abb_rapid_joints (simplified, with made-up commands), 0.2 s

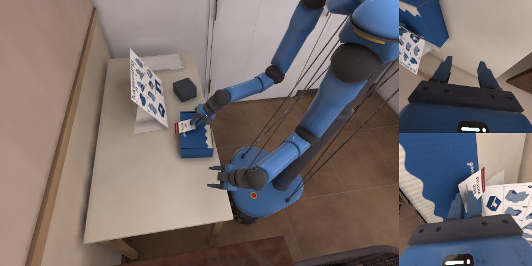R joints -35 5 90 -17 -64 121, 528 23 107, 57 7 -82, 81 10 57, 14. L joints 45 -13 112 42 -83 -37, 419 341 152, 64 -30 -71, 2 92 -38, 60. Torso joints 775. Base. Camera 463 743 1002, 3 -59 -80, -100 -8 3
T_ROB_R: MoveAbsJ [-34.9,5.2,89.5,-17.3,-64.0,121.0], v10, fine, tool0;
T_ROB_R: g_MoveTo 14.3;
T_ROB_L: MoveAbsJ [44.6,-12.9,112.0,42.0,-82.7,-36.7], v10, fine, tool0;
T_ROB_L: g_MoveTo 60.4;
Set_torso [775.4];
Set_base [0.0,0.0,0.0];

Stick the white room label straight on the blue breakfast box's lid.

T_ROB_R: MoveAbsJ [-35.9,3.5,89.3,-18.2,-62.5,122.8], v150, fine, tool0;
T_ROB_L: MoveAbsJ [44.4,-12.7,111.6,41.9,-82.6,-36.6], v30, fine, tool0;
Set_base [-0.2,0.0,0.0];
